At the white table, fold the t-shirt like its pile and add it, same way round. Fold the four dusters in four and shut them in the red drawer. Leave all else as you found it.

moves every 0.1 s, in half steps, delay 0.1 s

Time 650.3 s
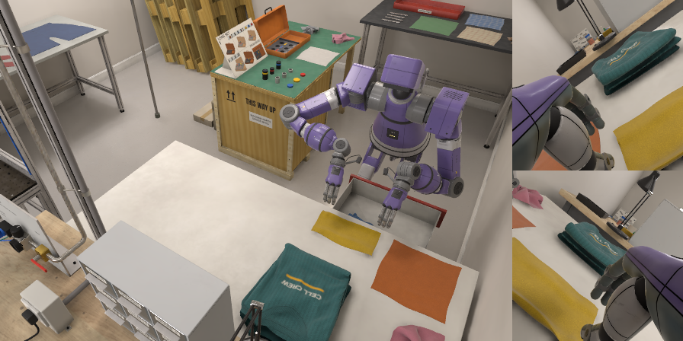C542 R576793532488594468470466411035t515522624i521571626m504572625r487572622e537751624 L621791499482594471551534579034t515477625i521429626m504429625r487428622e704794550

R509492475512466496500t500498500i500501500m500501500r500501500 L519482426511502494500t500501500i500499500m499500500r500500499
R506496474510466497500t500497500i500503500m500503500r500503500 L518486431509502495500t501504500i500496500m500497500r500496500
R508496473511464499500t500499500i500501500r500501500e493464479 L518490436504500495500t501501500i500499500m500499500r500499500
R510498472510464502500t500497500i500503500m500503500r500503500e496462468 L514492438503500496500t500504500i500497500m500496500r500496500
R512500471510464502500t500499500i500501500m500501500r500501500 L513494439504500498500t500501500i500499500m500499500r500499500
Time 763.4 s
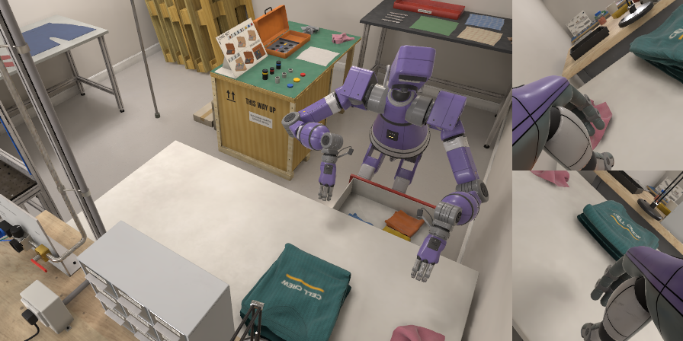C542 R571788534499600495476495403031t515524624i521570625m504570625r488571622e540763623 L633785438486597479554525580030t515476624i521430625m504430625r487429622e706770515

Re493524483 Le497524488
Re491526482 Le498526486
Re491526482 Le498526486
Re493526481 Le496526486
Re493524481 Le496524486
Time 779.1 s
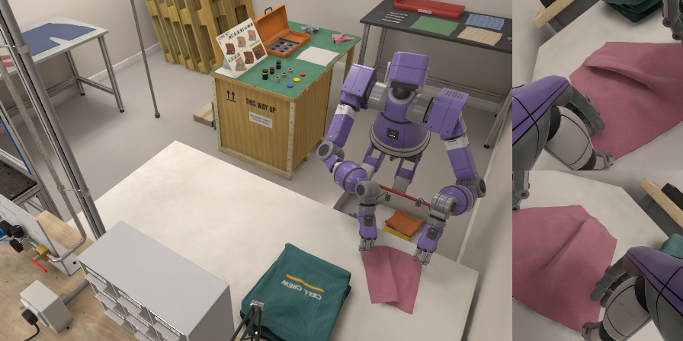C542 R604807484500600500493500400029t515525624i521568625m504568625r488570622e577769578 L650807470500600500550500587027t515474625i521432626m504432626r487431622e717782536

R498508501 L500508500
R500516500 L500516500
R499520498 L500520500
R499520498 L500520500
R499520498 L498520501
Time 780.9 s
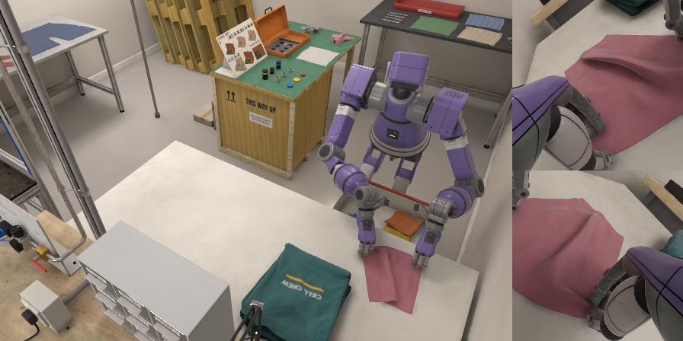C542 R603813483500600499493499400005t516541621i521559623m504563623r488562622e579771578 L649812470499600500550501587023t515473624i521434625m504434625r487433622e717784538

R500504500t499494502i500503501m500501501r500502500 Lt500495499i500504499m500502500r500506500
Rt499492502i500505501m500502501r500505500 Lt501488497i500507498m500504499r500506500
Rt499491502r500505500 L500508500t501484496i499509498m500504499
Rt499493502i500503501m500501501r500501500 Li499507498m500504499r500502500
Rt500494502m500500501 Li500505499r500502500
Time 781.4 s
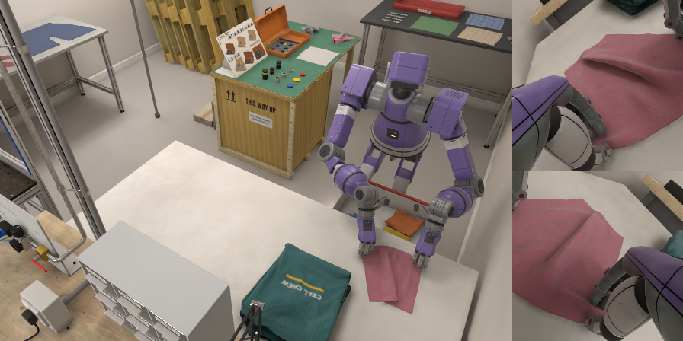C542 R603812483500600499493499400014t515534623i521562625m504563625r488564622e579771578 L649813470500600500550501587009t516463622i521440624m504438624r487439622e717784538

Rt500497502i500499501m500499501r500497500 Lt500496499i500504499m500503500r500503500
R500508500t500502500i500499500r500495500 L500504500
Rt501509497i500494498m500497499r500495500 Lt500495499i500505499m500502500r500502500
Rt501513496i500492497m500496498r500495500 Lt500496499m500502500r500502500
hold
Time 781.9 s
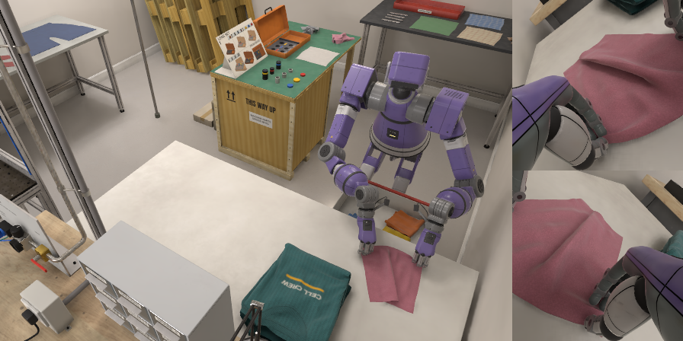C542 R603812483500600500493500400011t515535624i521561625m504562625r488560622e579771578 L649813470500600500549500587001t516458621i521443623m504441623r487442622e717784538

R497504499t501509497i500495499m500498500 L500506500t500494498i500506499m500502500r500502500
Rm500498500 L499506498m500502500
R499504498t501508497 Lt500493498i500506498m500502500
Rt501509497i500495499m500498500r500499500 Lt500492498i499507498m500502500r500502500
Lm500502500
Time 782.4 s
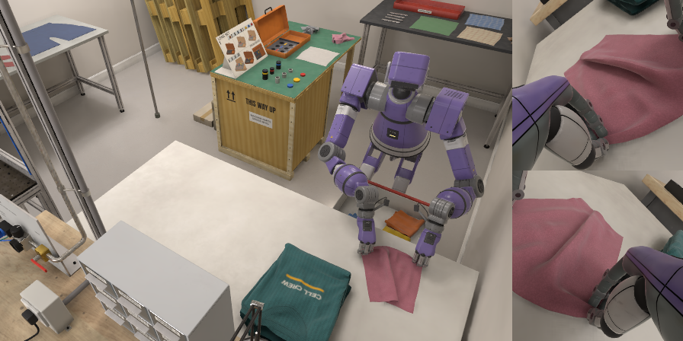C542 R603812483500600499493499400000t516542622i521557624m504558624r488556622e579771578 L649812470499600500550500587000t516459622i521444624m504444624r487446622e717784538

Ri499494498m500497499r500499500 Lt500491497
Rt501510496r500499500 Li500508497m500503499r500501500
R499506498r500499500 L499508498t501490497r500501500
hold
L499508498r500501500
Li499509497m501503499r500501500
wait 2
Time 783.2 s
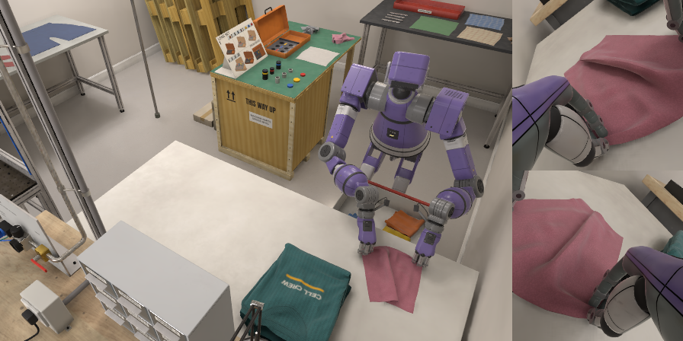C542 R603812483500600499493499400000t516542622i520557624m504558624r488555622e579771578 L649812469499600500550500587000t516459622i521444625m504445624r487448622e716784537

Lt501489496
Lr500501500
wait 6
R497498499e492492497 L502500499
R497488499 L502492499
R499482498 L499484498i500510497
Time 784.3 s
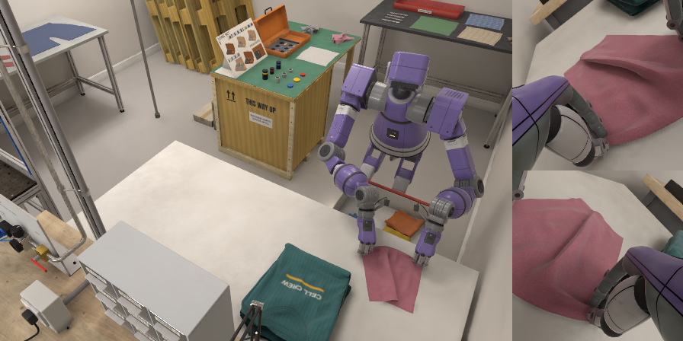C542 R603812483500600500492500400000t516542622i520557624m504558624r488555622e579770577 L649812469500600500550500587000t516459623i520444625m505446624r487449622e716784537

R502480499 L500480500m500503499
R501480502 L500480500
R500480500 L500480500t500488495m500503499
R498478501500502500500 L500478500i499510496m500503499r500501500
R497474503498506501500 L497474499498500501500
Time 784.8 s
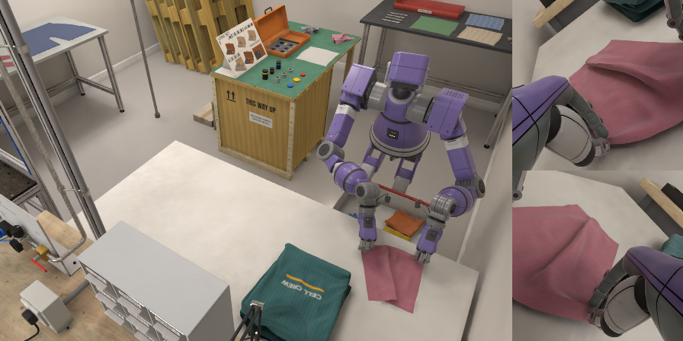C542 R603806483500600500492500400000t516542622i520557624m504558624r488555622e577768576 L649806469500600500550500587000t516459623i521444625m504446624r487449622e716782535

R495462508497512499500 L497462497496498501500
R493452509496514500500 L497452497496496501500
R492444512496516501500 L497444497496496501500
R490442513496518501500 L495440498496498501500
R491438514494518502500 L492436497495498504500
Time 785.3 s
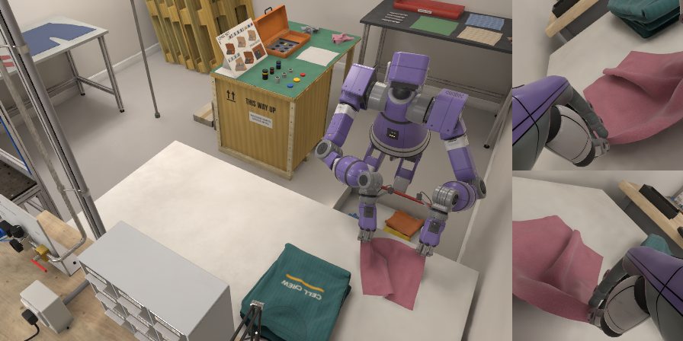C542 R601793485500600496479496402000t516542622i520557624m504558624r488555622e575767577 L648793468498600496547504588000t516459623i521444625m504446624r487450622e715779531

R489438515494516502500 L490438497495500504500
R489438515494514502500 L489438498494502502500
R489436515494512502500e486480492 L487438499494502502500
R488438518494512502500e484478493 L485438501494504502500
R486440518494514502500e485478495 L484440504495504504500
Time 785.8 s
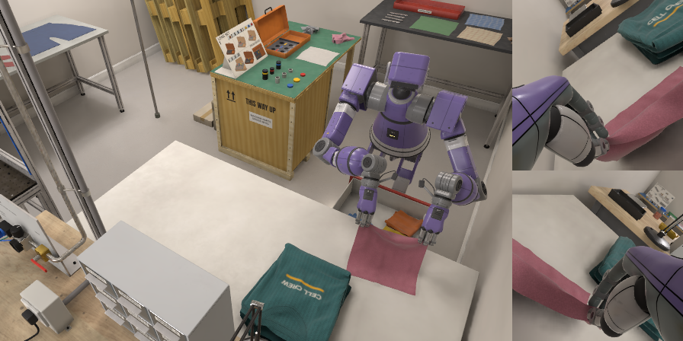C542 R598776489497599490466489407000t516543622i520557624m504557624r488555622e572763576 L645776468495599491548510587000t516459623i521444625m504446624r487450622e711775524

R485444521494514502500e475468497 L483444506495502504500
R483448522494512502500e463456499 L483450511495502504500
R479452528497512503500e454450503 L478452515494502502500
R474454534497512503500e452448508 L472452522494504502500
R470454539496510501500e459462516 L465454526494504502500
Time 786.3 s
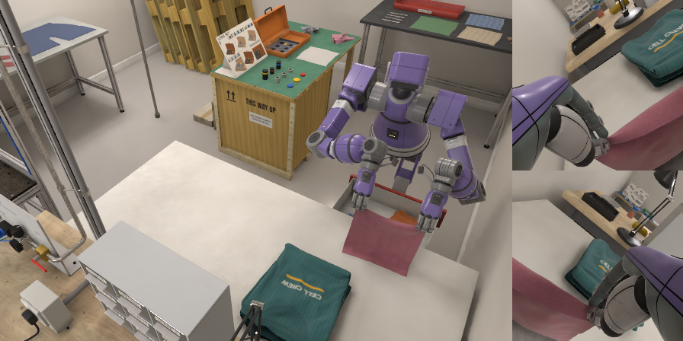C542 R593763495493599486456484412000t516543622i520557624m504557624r488555622e565754576 L640763471492599487550515585000t516459623i521444625m504446624r487450622e706771519

R467456543496510501500e469478519 L462456530495502504500
R466464545496510501500e472490522 L460462535497502503500
R466472545497510503500 L460470535496502501500
R466476545497508503500 L460476535496504501500
R464482546498506501500 L459482537497504503500e474486489
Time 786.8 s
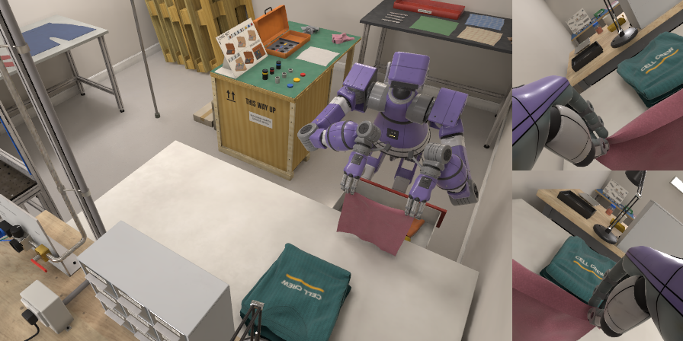C542 R584753507489598482449479417000t516543622i520557624m504557624r488555622e555748581 L629753479489598483551520583000t516459623i521444625m504446624r487450622e696768514

R465488548498504501500 L460486541e491474482
R463490549499504503500e462488545 L462490545498502501500e494468479
R465492548499502503500e457476549 L463492544498504501500e491472482
R466494545499502503500e457472551 L465494543499504503500e485476484
R475496535e469478542 L472496534e487482488
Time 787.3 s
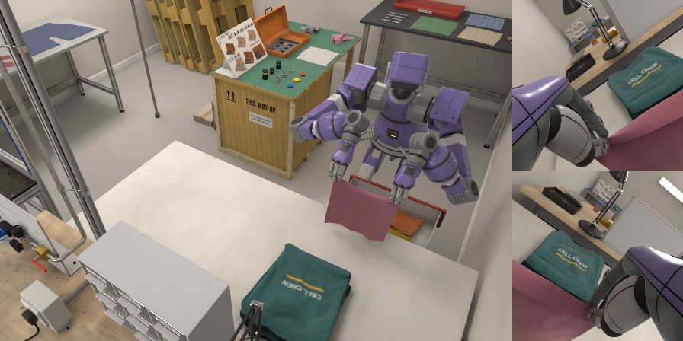C542 R575750520487597480446476419000t516543622i520557624m504557624r488555622e546746592 L619750491487597481553523581000t516459623i521444625m504446624r487450622e691762510

R482498524500502500500e480484531 L482498524500502500500e488486492
R492500512e489492517 L492500512e494492496
R497500503 L497502503
hold
hold
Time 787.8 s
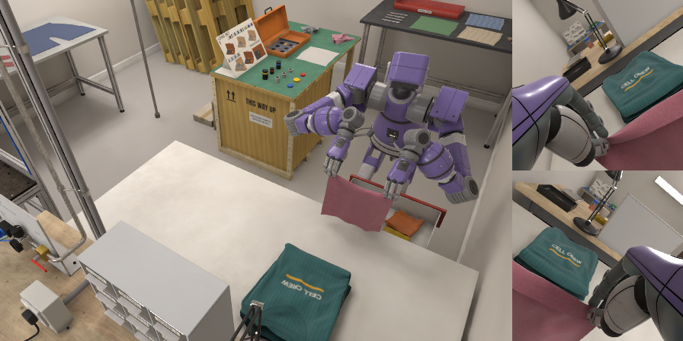C542 R572749525487597480446476420000t516543622i520557624m504557624r488555622e541743599 L615749495487597481554523581000t516459623i521444625m504446624r487450622e689758508

hold
E493500
E479500
E469500
E473500
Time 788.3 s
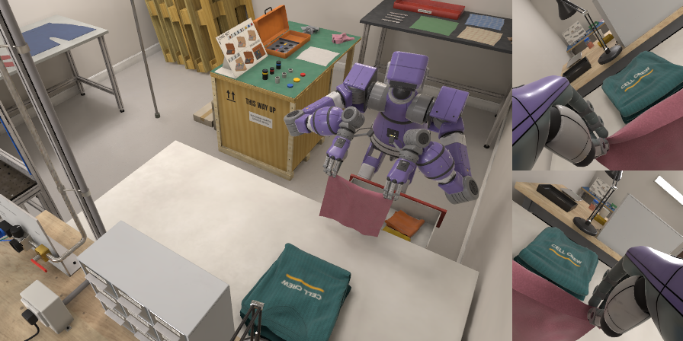C542 R572749525487597480446476420000t516543622i520557624m504557624r488555622e541742599 L615749495487597481554523581000t516459623i521444625m504446624r487450622e689758508

hold
hold
hold
hold
L500500500498500501500
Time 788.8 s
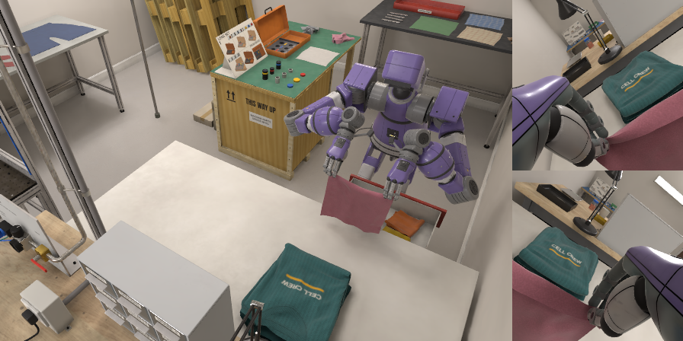C542 R572749525487597480446476420000t516543622i520557624m504557624r488555622e541742599 L615749495487597481554523581000t516459623i521444625m504446624r487450622e689758508

hold
hold
hold
hold
hold
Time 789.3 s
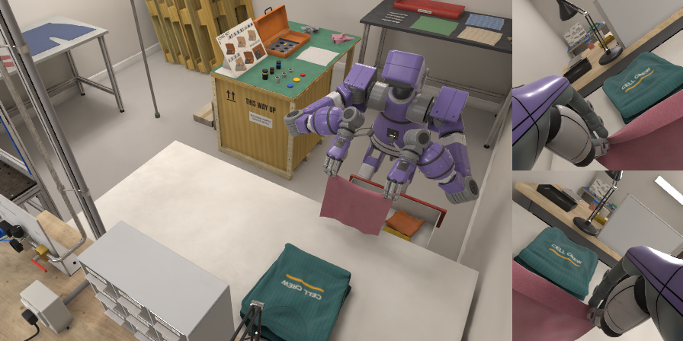C542 R572749525487597480446476420000t516543622i520557624m504557624r488555622e541742599 L615749495486597480554524580000t516459623i521444625m504446624r487450622e689759508

hold
hold
hold
hold
hold
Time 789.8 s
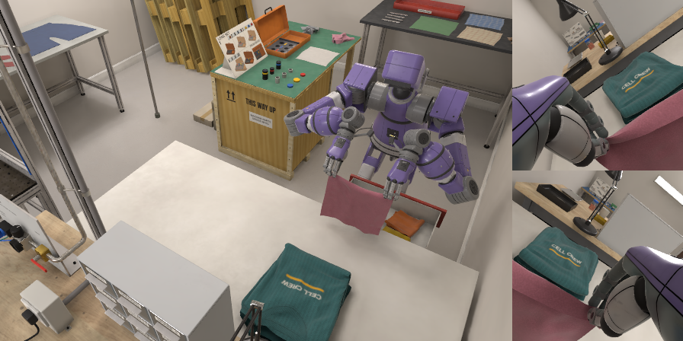C542 R572749525487597480446476420000t516543622i520557624m504557624r488555622e541742599 L615749495486597480554524580000t516459623i521444625m504446624r487450622e689759508

hold
hold
hold
R502508504 L501502502
R503518505 L502508504e512494496
R502528504 L503514505e520492496
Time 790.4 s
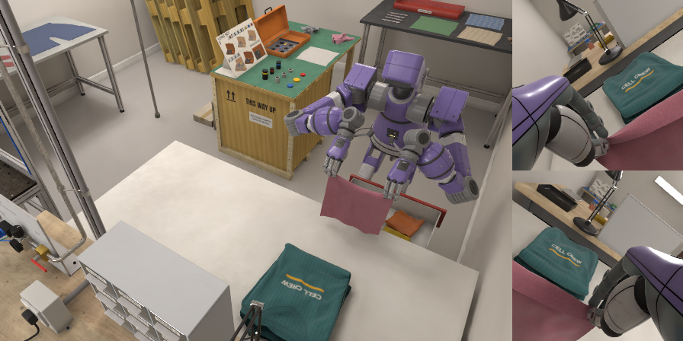C542 R572751525487597480446476420000t516543622i520557624m504557624r488555622e541744600 L615750495486597480554524581000t516459623i521444625m504446624r487450622e690758508

R500530500 L501514502502500499500e517494498
R492528489503500496500 L493518488504500498500e507498501
R483526477506500494500 L484520474507500496500e497500499
R478522467508500494500 L478520467509500495500
R478518464509500495500 L477518465509500495500
